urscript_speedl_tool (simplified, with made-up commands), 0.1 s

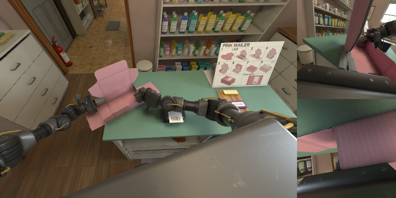R -72 612 498, -47 55 69, -83 -1 -56, 6. L -277 604 440, 82 7 56, 56 0 -83, 3. Base. Camera 659, 0 81 58, 100 0 0

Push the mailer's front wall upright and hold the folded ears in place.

right: speedl(in_tool([-0.004, -0.002, 0.002, 0.00, 0.00, 0.00]), a=5)
right: rq_move(255)
left: speedl(in_tool([0.000, 0.000, 0.000, 0.00, 0.00, 0.00]), a=5)
left: rq_move(255)
set_base([0.000, 0.000, 0.00])
